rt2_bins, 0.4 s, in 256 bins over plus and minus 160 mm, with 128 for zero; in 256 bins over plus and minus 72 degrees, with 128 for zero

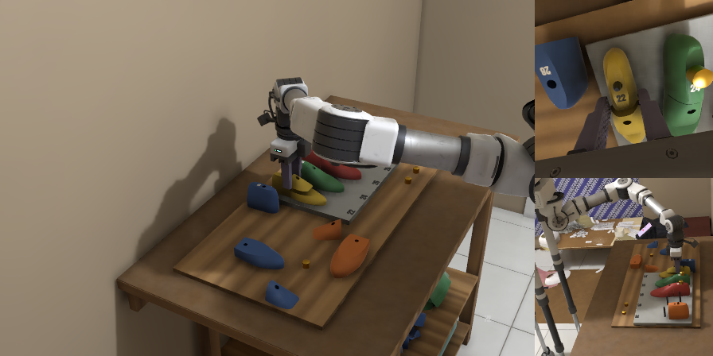R 800 -136 70, 0 0 -100, -6 -100 0, 33. Base. Camera 199 1065 928, 41 -74 -54, -89 -46 -4

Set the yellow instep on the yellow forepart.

0 128 128 120 128 128 128 204 128 128 128
